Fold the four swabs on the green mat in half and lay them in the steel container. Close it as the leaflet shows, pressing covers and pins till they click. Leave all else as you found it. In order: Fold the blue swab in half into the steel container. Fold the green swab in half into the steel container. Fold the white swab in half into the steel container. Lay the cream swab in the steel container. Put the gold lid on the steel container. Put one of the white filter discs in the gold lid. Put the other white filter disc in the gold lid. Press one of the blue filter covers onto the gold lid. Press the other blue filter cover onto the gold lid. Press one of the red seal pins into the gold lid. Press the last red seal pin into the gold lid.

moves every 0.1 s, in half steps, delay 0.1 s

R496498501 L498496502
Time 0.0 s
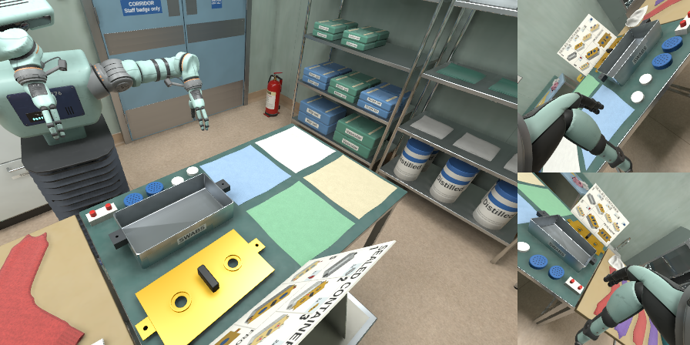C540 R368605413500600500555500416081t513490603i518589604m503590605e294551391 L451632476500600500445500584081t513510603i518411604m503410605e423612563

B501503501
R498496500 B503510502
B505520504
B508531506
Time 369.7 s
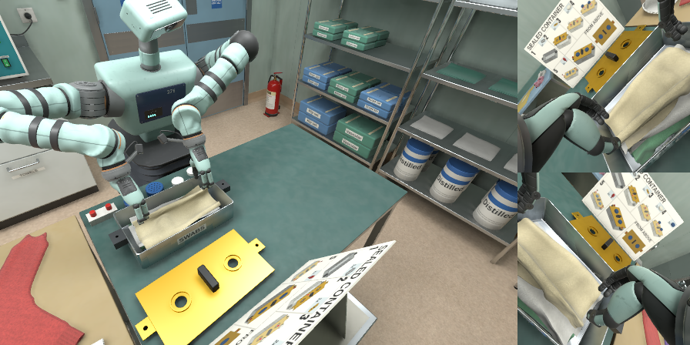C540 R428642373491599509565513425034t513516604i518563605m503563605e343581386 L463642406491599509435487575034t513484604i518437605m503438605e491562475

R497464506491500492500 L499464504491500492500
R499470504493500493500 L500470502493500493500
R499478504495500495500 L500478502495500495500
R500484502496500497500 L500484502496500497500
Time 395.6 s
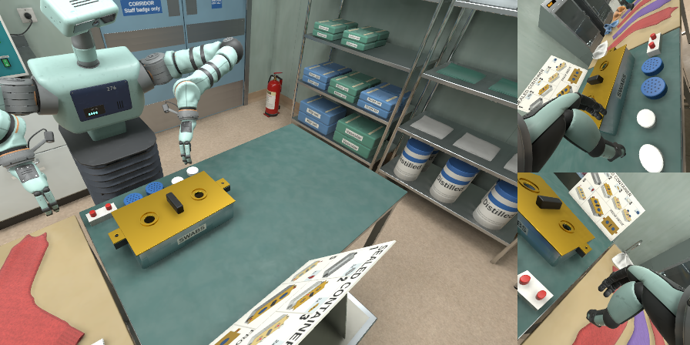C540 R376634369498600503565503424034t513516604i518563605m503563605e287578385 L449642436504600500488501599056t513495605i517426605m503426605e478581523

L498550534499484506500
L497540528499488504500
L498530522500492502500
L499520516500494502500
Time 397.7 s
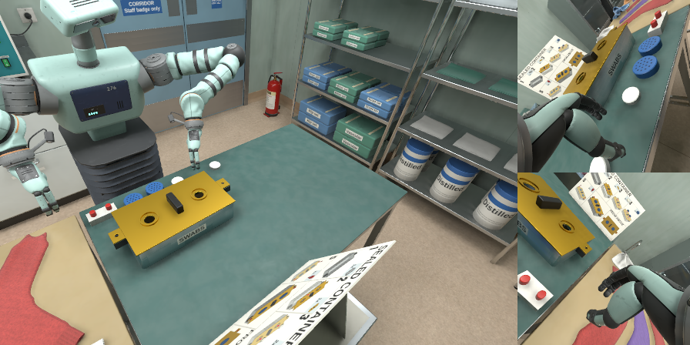C540 R376634369498600502565503424034t513516604i518563605m503563605e287578385 L451655445500600499475501597056t513495605i517426605m503426605e479588531

L531498520
L533498520
L535498520
L533498520500500498500
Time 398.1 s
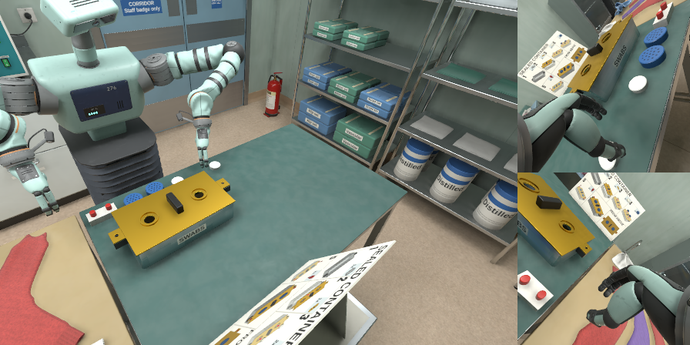C540 R376634369498600502565503424034t513516604i518563605m503563605e287578385 L459655449500600500475500597056t513495605i517426605m503426605e479588537

L533498518
L530502515
L524508514
L516516511
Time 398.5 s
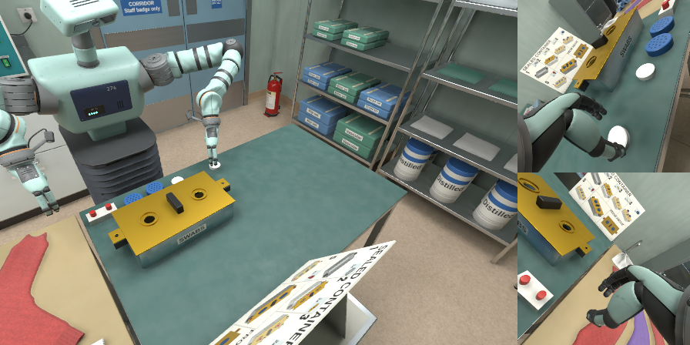C540 R376634369498600502565503424034t513516604i518563605m503563605e287578385 L466656453500600500475500597056t513495605i517426605m503426605e477587543

L509524508e501504492
L503526505
L500522502
L498516502
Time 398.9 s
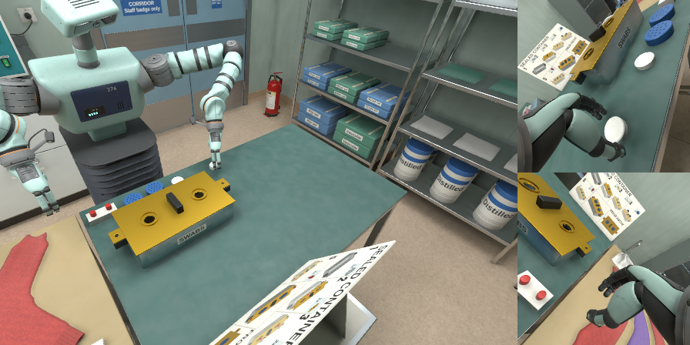C540 R376634369498600502565503424034t513516604i518563605m503563605e287579385 L468662454500600500475500597056t513495605i517426605m503426605e477588544

L498512502
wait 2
L498498502
hold
Lt500499500i500503500m500503500
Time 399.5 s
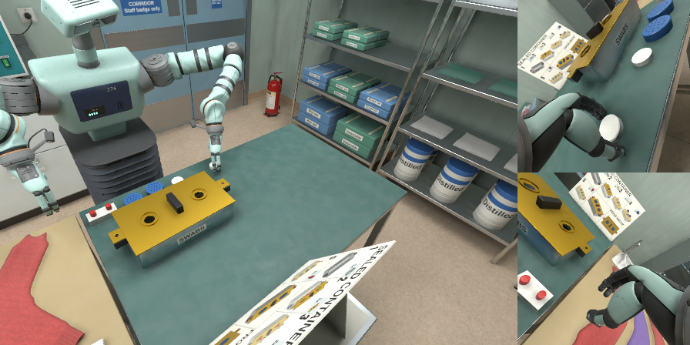C540 R376634369498600502565503424034t513516604i518563605m503563605e287579385 L468664454500600500475500597056t513495605i517426605m503426605e478590543

L498498502t500497500i500505500m500505500
L496500501m500505500
Lt500497500i500505500m500505500
Lt500497500i500505500m500505500
Lt500497500i500505500m500505500
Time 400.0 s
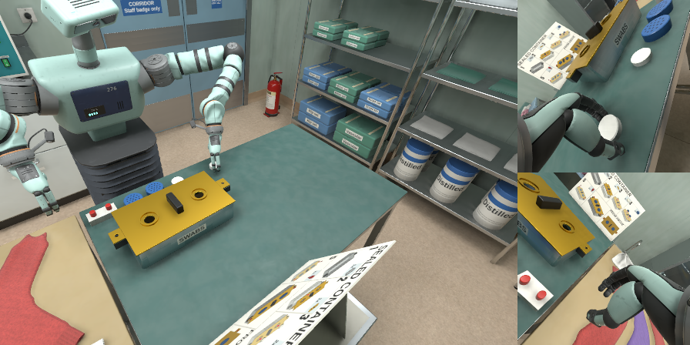C540 R376634369498600502565503424034t513516604i518563605m503563605e287579385 L467665454500600500475500597048t513492605i517431605m503431605e478590542

Lt500497500i500505500m500505500
Lt500496500i500505500m500505500
Lt500496500i500505500m500505500
Lt500496500i500505500m500505500
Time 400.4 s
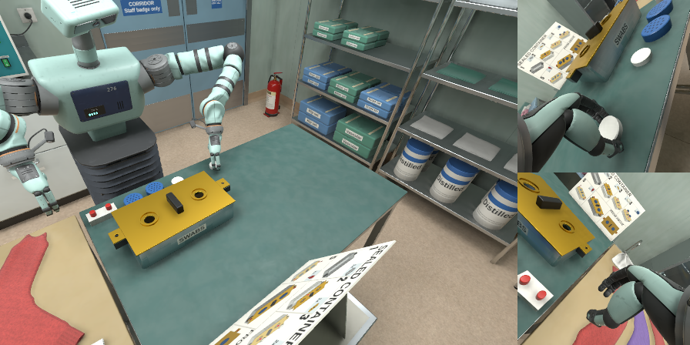C540 R376634369498600502565503424034t513516604i518563605m503563605e287579385 L467665454500600500475500597039t513489605i517437605m503437605e478590542

Lt500499500i500501500m500501500
Lt500494499i500503499m500501499
Lt500488498i500506498m500503498
Lt501485497i500509498m500504498
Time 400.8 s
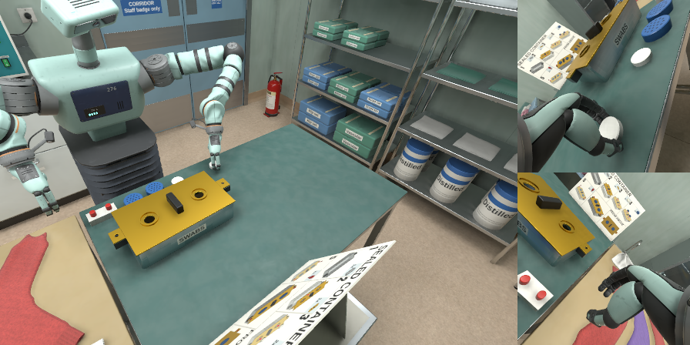C540 R376634369498600502565503424034t513516604i518563605m503563605e287579385 L467665454500600500475500597036t513488605i517439605m503439605e478590542

Lm500505499
Lt501486498i500510498m500506499
hold
hold
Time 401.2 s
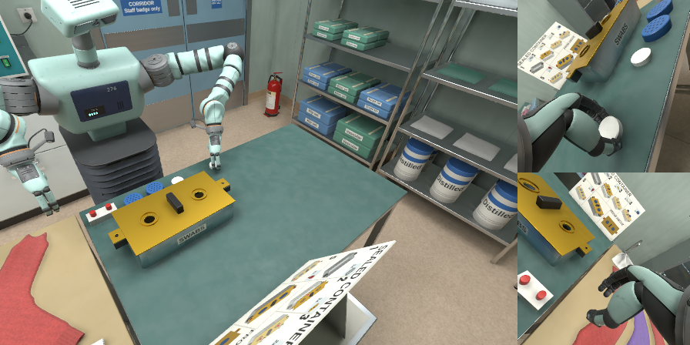C540 R376634369498600502565503424034t513516604i518563605m503563605e287579385 L467665454500600500475500597034t513487604i518440605m503440605e478590542

L498488500
L498478500
L498468498
L499460496
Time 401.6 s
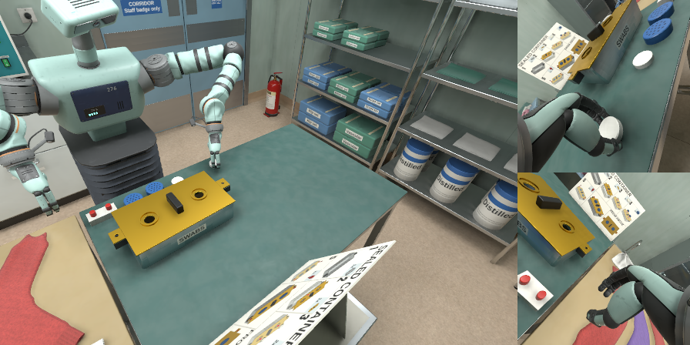C540 R376634369498600502565503424034t513516604i518563605m503563605e287579385 L467662454500600500475500597034t513487605i518440605m503440605e478589543

L499450494
L499440492
L498440489
L496446485
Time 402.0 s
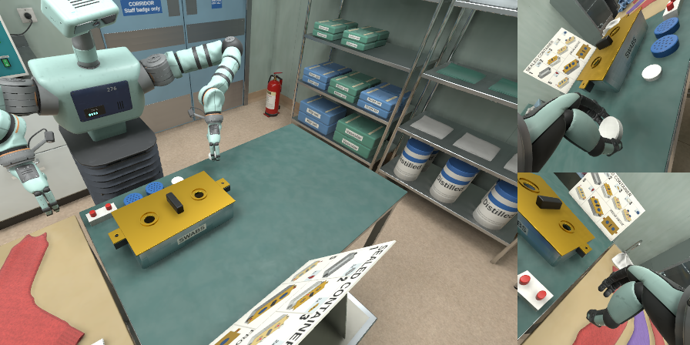C540 R376634369498600502565503424034t513516604i518563605m503563605e287579385 L467651452500600500475500597034t513487605i518440605m503440605e477585544

L498454477
L497464469
L495474461
L494480452
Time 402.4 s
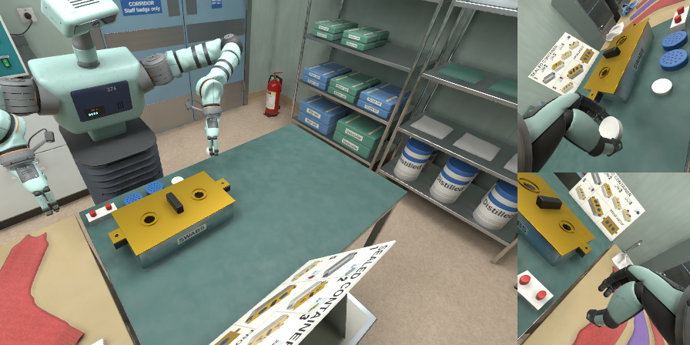C540 R376634369498600502565503424034t513516604i518563605m503563605e287579385 L467642446500600500475500597034t513487605i518440605m503440605e477582541

L495488446
L496494442
L494494442e501498433
L494494442e499496437
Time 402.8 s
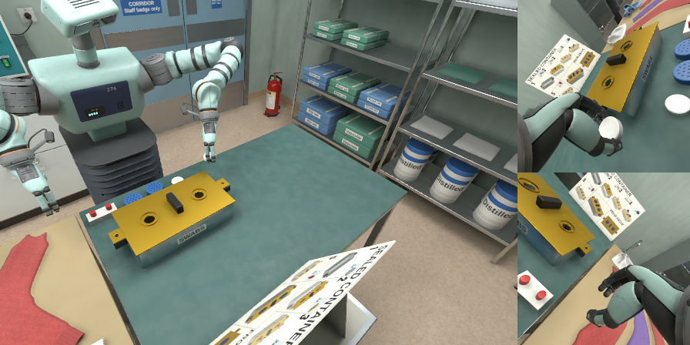C540 R376634369498600502565503424034t513516604i518563605m503563605e287579385 L466640433500600501475499597034t513487605i518440605m503440605e478582528

L494494442
L494494442
L494496442
L494496442
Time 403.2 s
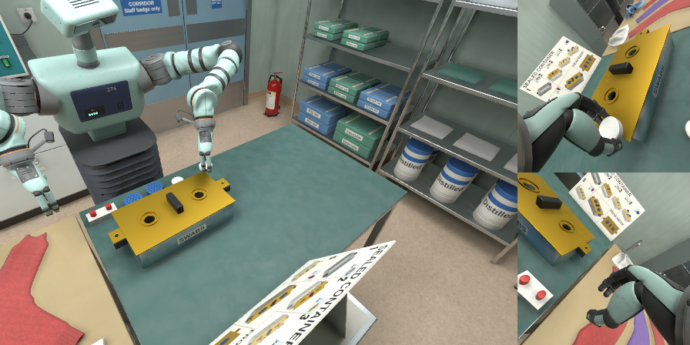C540 R376634369498600502565503424034t513516604i518563605m503563605e287579385 L465640420500600501475499597034t513487605i518440605m503440605e477581515

L494494442
L496494442
L494494444
L495496446
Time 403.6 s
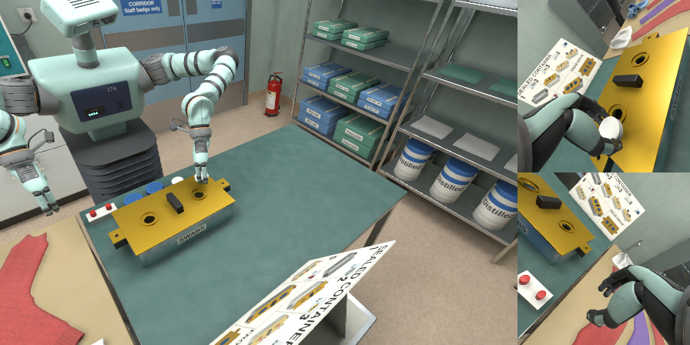C540 R376634369498600502565503424034t513516604i518563605m503563605e287579385 L464639406500600501475499597034t513487605i518440605m503440605e475583502

L497502459
L496510475
L498514489t502485497i499509498
L500516500
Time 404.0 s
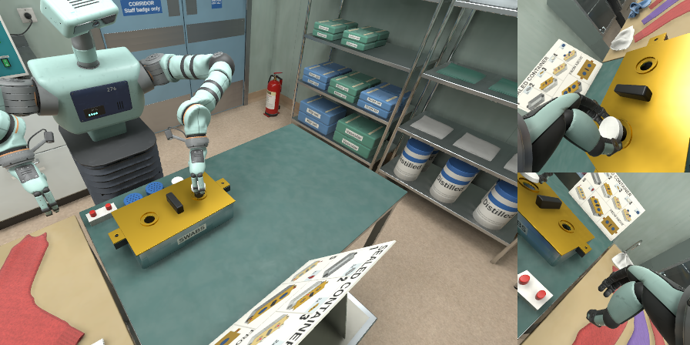C540 R376634369498600502565503424034t513516604i518563605m503563605e287579385 L463641397500600501475499597034t513487605i518440605m503440605e472585493

hold
hold
hold
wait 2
L499500504
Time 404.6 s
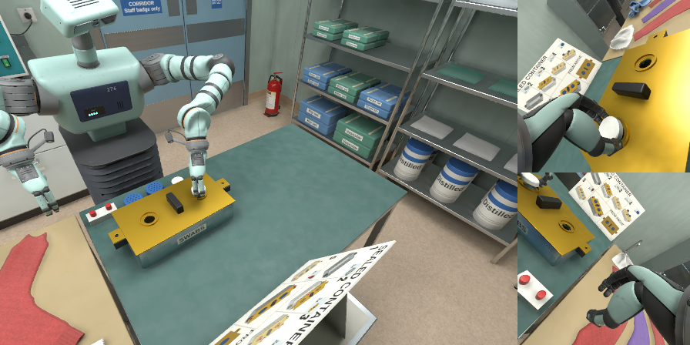C540 R376634369498600502565503424034t513516604i518563605m503563605e287579385 L463643397501600500475500597034t514487604i517440605m503440605e472586492

hold
L500500502
L500502502
L500504502
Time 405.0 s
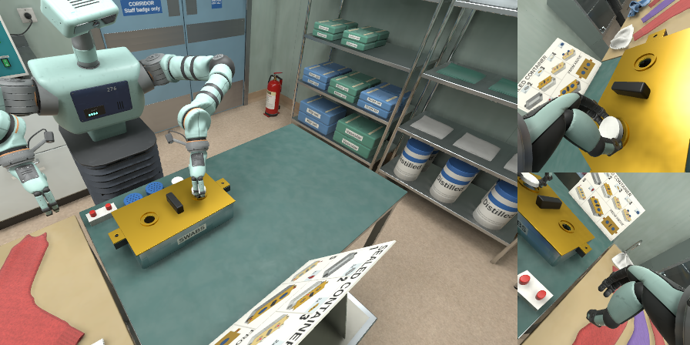C540 R376634369498600502565503424034t513516604i518563605m503563605e287579385 L463643397500600500475500597034t514487604i517440605m503440605e472587492

L499504504t500485498m501505498
L499502504
L499502504
L498504502
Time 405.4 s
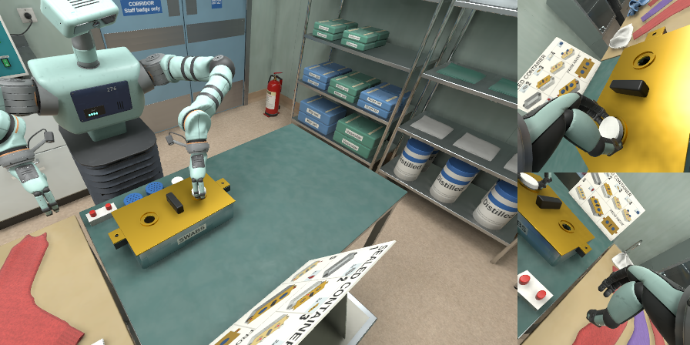C540 R376634369498600503565503424034t513516604i518563605m503563605e287579385 L463645397501600500475500597034t513487604i517440605m504440605e472587492

L498504502
L500498502
hold
L500498502
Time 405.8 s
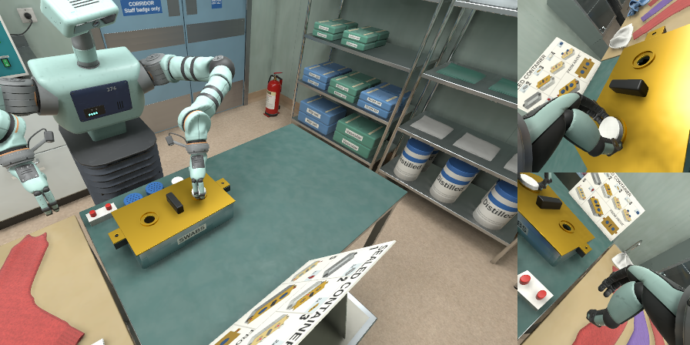C540 R376634369498600502565503424034t513516604i518563605m503563605e287579385 L463645397501600500475500597034t513487605i517440605m504440605e472588492

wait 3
Lt501487498i500507499m500504499
Lt500495500i500503500m500502500
Lt500501500i500499500m500499500
Lt500501500i500499500m500499500
Lt500501500i500498500m500498500
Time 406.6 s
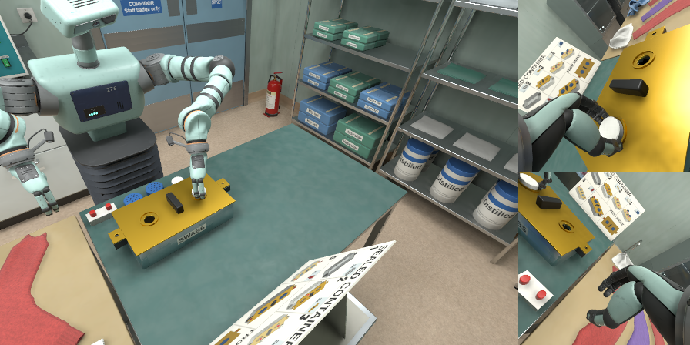C540 R376634369498600502565503424034t513516604i518563605m503563605e287579385 L463645397501600500475500597036t513488605i518440605m504440605e472588492

Lt500502500i500497500m500497500
Lt500504500i500494500m500494500
Lt500507500i500491500m500488500
Lt500503500i500492500m500487500
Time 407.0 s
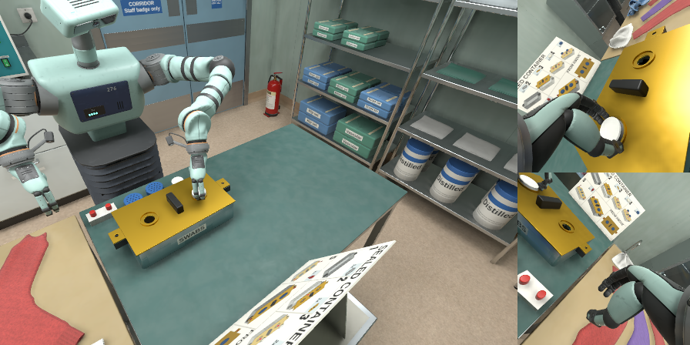C540 R376634369498600502565503424034t513516604i518563605m503563605e287579385 L463645397501600500475500597041t513491605i518437605m504438605e472588492

Lm500493500
Lt500499500m500499500
hold
Lt500499500
L499494504
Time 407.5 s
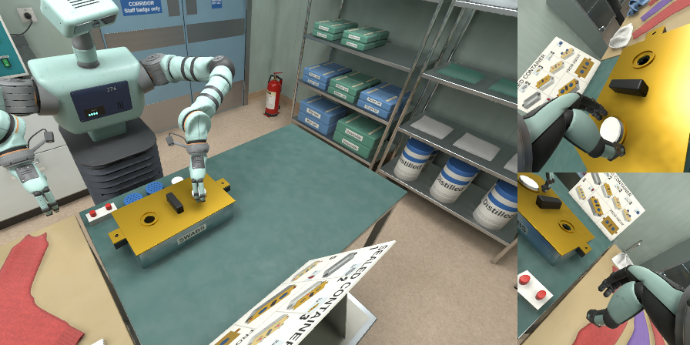C540 R376634369498600502565503424034t513516604i518563605m503563605e287579385 L463645397501600500475500597053t513494605i518429605m504428605e472588492

hold
L498492502
L498492502
L499492504
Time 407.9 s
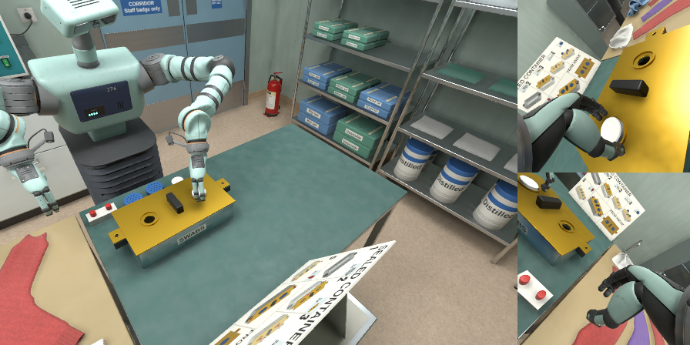C540 R376634369498600502565503424034t513516604i518563605m503563605e287579385 L463645397500600500475500597052t513493605i518429605m504428605e472587492

L499492504
hold
hold
L499490506
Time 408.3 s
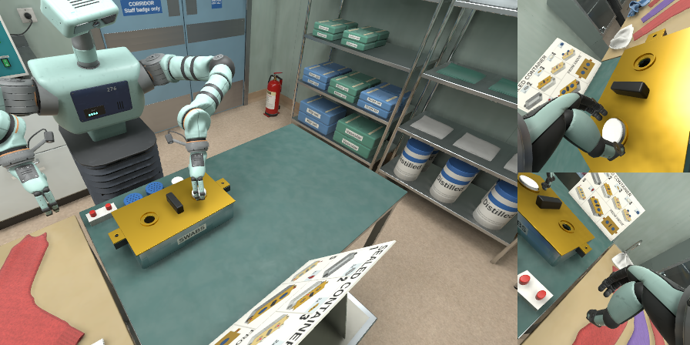C540 R376634369498600502565503424034t513516604i518563605m503563605e287579385 L463644398501600500475500597052t513493605i518429605m504428605e472587492

L496480510
L491472517
L486470522500500502500
L476478534
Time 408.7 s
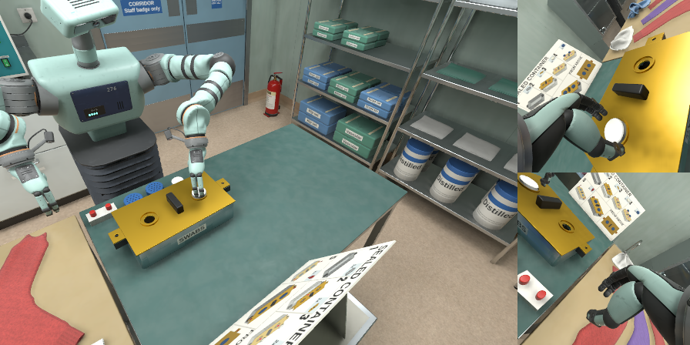C540 R376634369498600503565503424034t513516604i518563605m503563605e287579385 L462640399501600500475500597052t513493605i518429605m504428605e472585494

L466490545
L461498550
L459502552
L459502552
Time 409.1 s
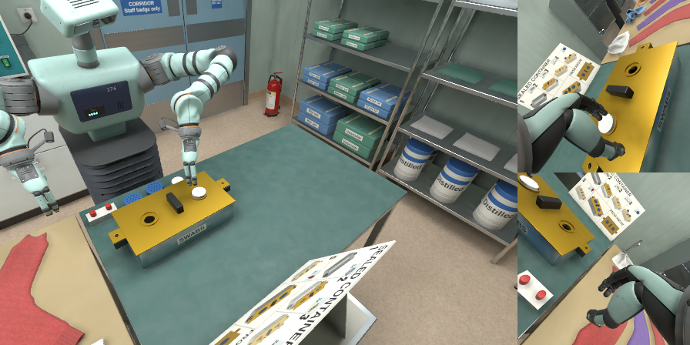C540 R376634369498600503565503424034t513516604i518563605m503563605e287579385 L455638408500600500475500597052t513493605i518429605m504428605e474581500

L459502552
L459502550
L459504548
L464512544e500496510
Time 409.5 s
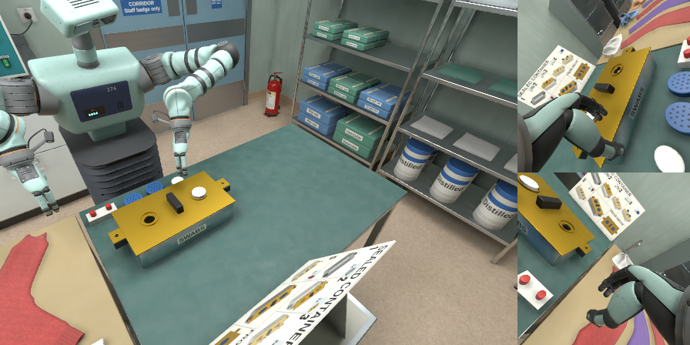C540 R376634369498600503565503424034t513516604i518563605m503563605e287579385 L446639419500600500475500597052t513493605i518429605m504428605e475579506

L471524538e501502504
L477536528
L484546520
L489546514
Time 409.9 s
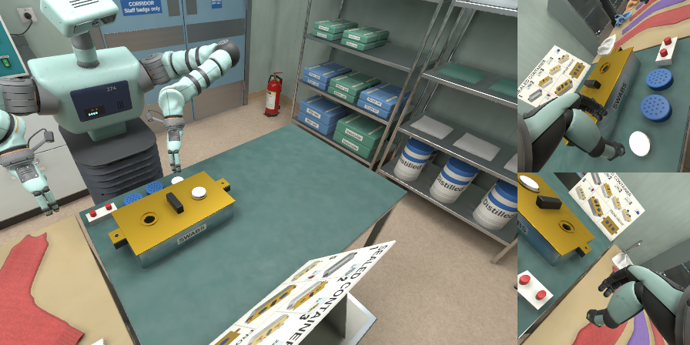C540 R376634369498600502565503424034t513516604i518563605m503563605e287578385 L439645427500600500475500597052t513493605i518429605m504428605e476580508

L494540511
L497530508
L497520506
L497510504
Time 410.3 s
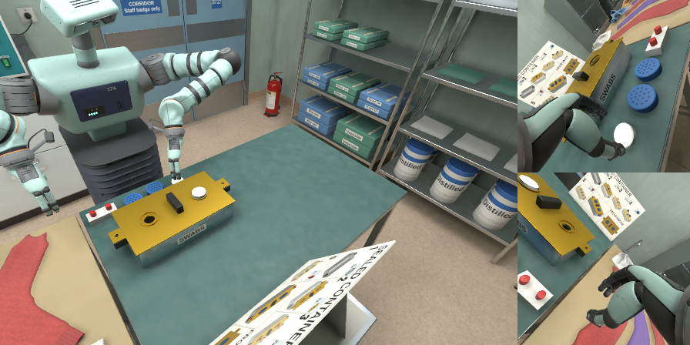C540 R376634369498600503565503424034t513516604i518563605m503563605e287579385 L438654429500600500475500597052t513493605i518429605m504428605e477586507

hold
hold
hold
L500500502
L500504502
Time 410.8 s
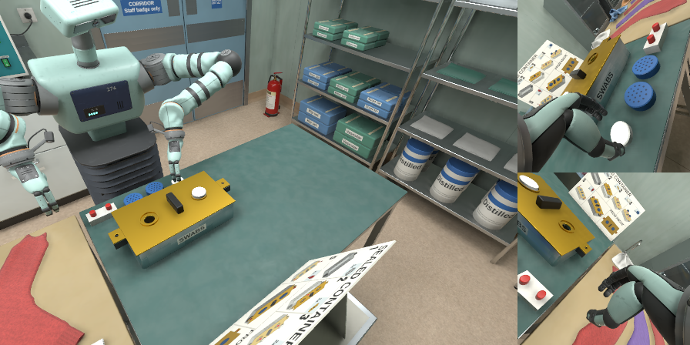C540 R376634369498600502565503424034t513516604i518563605m503563605e287579385 L438656429500600500475500597052t513493605i518429605m504428605e477587506

L500510502
L498514502
L498518502
L500520500
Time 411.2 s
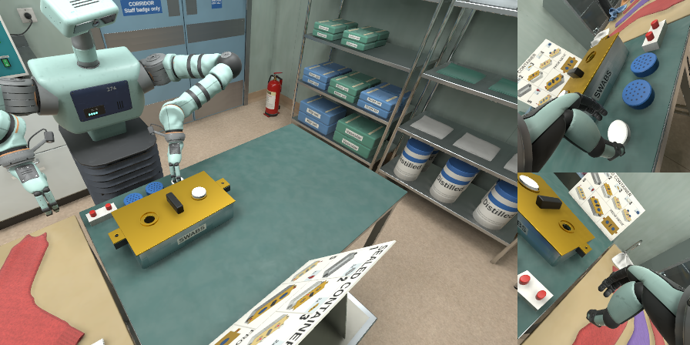C540 R376634369498600502565503424034t513516604i518563605m503563605e287579385 L438659429500600500475500597052t513493605i518429605m504428605e477589506

L500518500
L500516502
L500512502
L500506502
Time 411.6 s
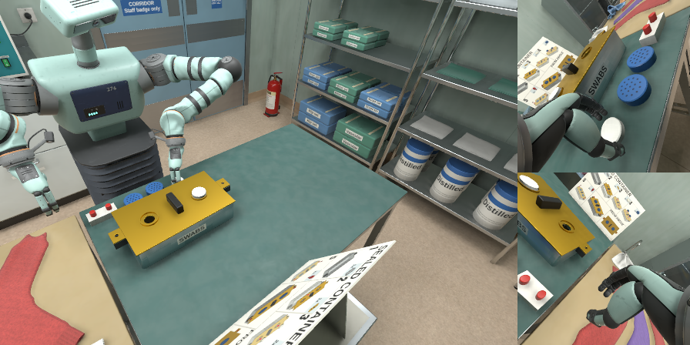C540 R376634369498600502565503424034t513516604i518563605m503563605e287579385 L438663429500600500475500597052t513493605i518429605m504428605e478592505

L500502502
hold
hold
Lt500498500i500503500m500503500
Lt500496500i500505500m500505500
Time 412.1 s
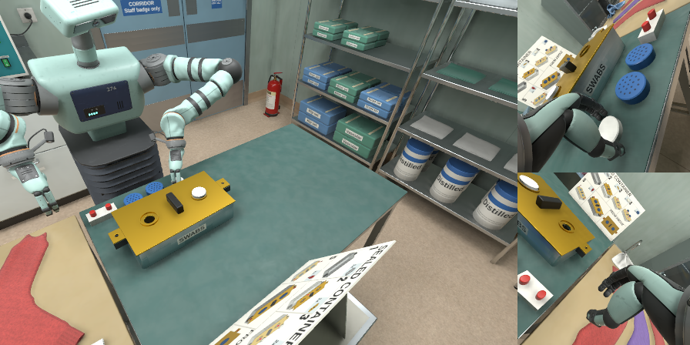C540 R376634369498600502565503424034t513516604i518563605m503563605e287579385 L438665429500600500475500597052t513493605i518429605m504428605e478593504

Li500505500
Lt500496500i500505500m500505500
Lt500496500i500505500m500505500
Lt500496500i500505500m500505500
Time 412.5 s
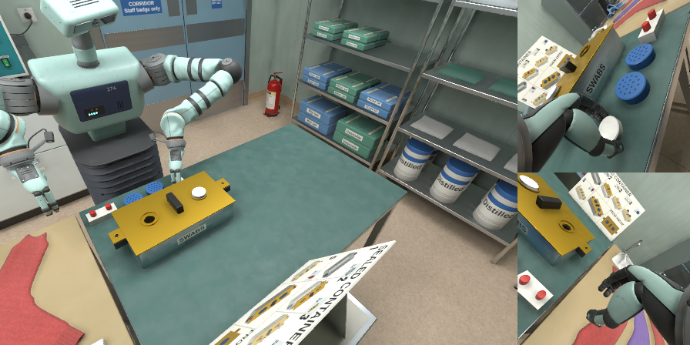C540 R376634369498600502565503424034t513516604i518563605m503563605e287579385 L438665429500600500475500597042t513489605i518435605m504434605e478593504

Lt500496500i500505500m500505500
Lt500496500i500502500m500505500
Lt500501500i500499500m500505500
Lt500496500i500502500m500501500
Lt500490498i500506499m500501499
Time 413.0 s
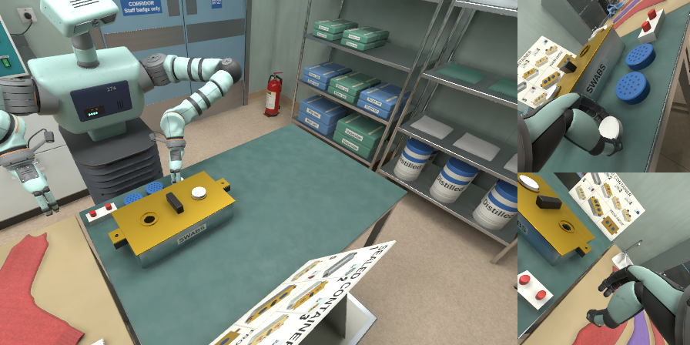C540 R376634369498600502565503424034t513516604i518563605m503563605e287579385 L438665429500600500475500597037t513488605i518438605m504439605e478593504

Lt500486498i500508499m500502499
hold
Lt501487498i500509498m500506499
Li499510498
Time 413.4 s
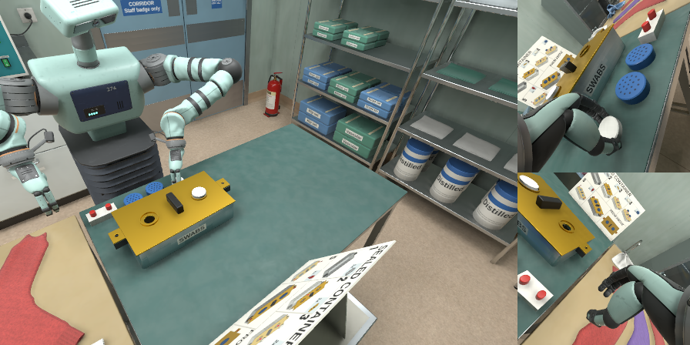C540 R376634369498600502565503424034t513516604i518563605m503563605e287579385 L438665429500600500475500597035t512486605i518439606m503438605e478593504

hold
Lt501486497
L498496502
L498490502t501485497
L498480500
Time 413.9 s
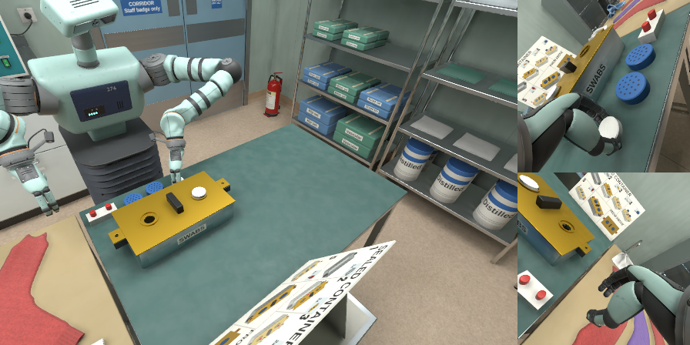C540 R376634369498600502565503424034t513516604i518563605m503563605e287579385 L438664429500600500475500597034t513486604i517439605m503439605e478593504

L498470498
L499460496
L497450493e492464499
L495442493e488456498
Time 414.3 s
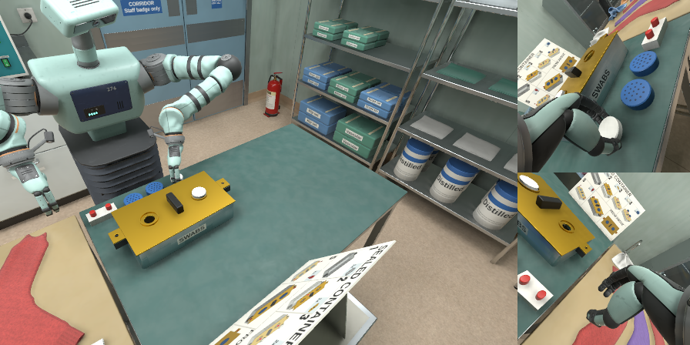C540 R376634369498600502565503424034t513516604i518563605m503563605e287579385 L437659428500600500475500597034t513486604i517439605m503439605e477589505

L495440493e490464500
L495442491e492468501
L496448485
L498452479
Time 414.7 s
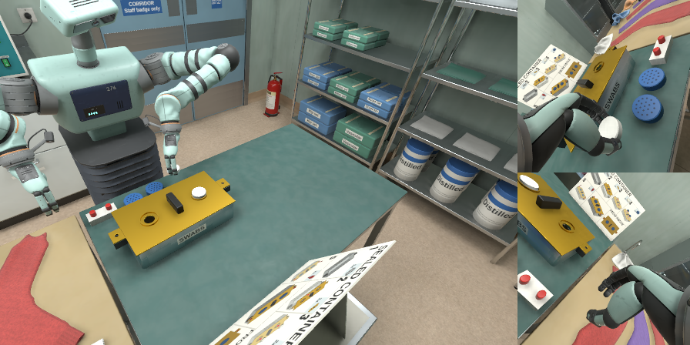C540 R376634369498600503565503424034t513516604i518563605m503563605e287578385 L437646426500600500475500597034t513486604i517439605m503439605e475580505

L497464471
L495474461
L494482452
L495488448
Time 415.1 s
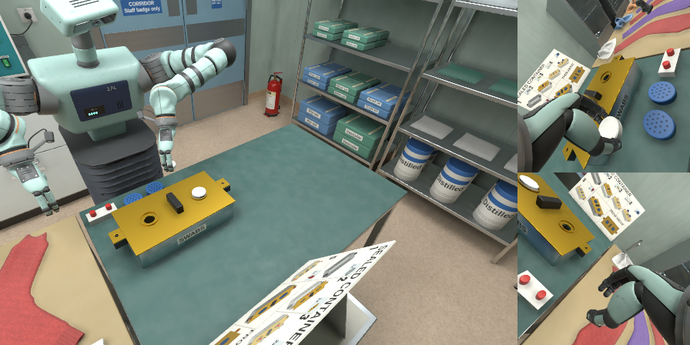C540 R376634369498600502565503424034t513516604i518563605m503563605e287578385 L436639418500600501475499597034t513486604i517439605m503439605e472576501

L495494446
L495494444
L495494444
L495494446
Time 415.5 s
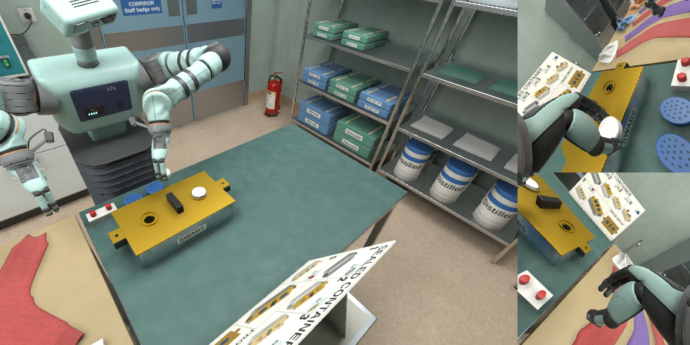C540 R376634369498600502565503424034t513516604i518563605m503563605e287578385 L435637406500600501475499597034t513486604i517439605m503439605e468577491

L495492446
L495492444
L495494444
L495494446
